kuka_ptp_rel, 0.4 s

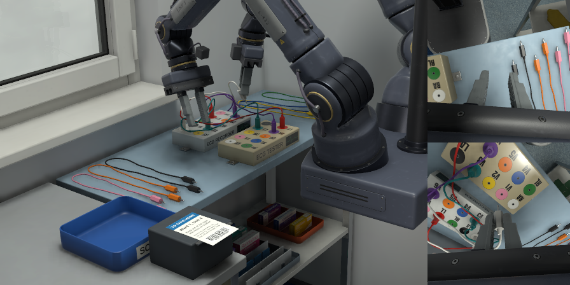R joints -29 37 5 101 -24 47 1, 435 22 166, 11 13 -99, -74 67 0, 13. L joints -11 38 -9 91 -19 77 -2, 425 217 143, -39 12 -91, 30 96 0, 28. Torso joints 520. Base. Camera -616 1417 707, 59 -72 -36, -78 -63 -3

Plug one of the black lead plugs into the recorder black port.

R: PTP_REL {A1 0.18, A2 1.38, A3 -0.61, A4 9.00, A5 -4.47, A6 -24.83, A7 0.99}
R: GRIP(0.0)
L: PTP_REL {A1 6.60, A2 12.41, A3 -2.83, A4 -12.53, A5 2.19, A6 11.65, A7 -2.02}
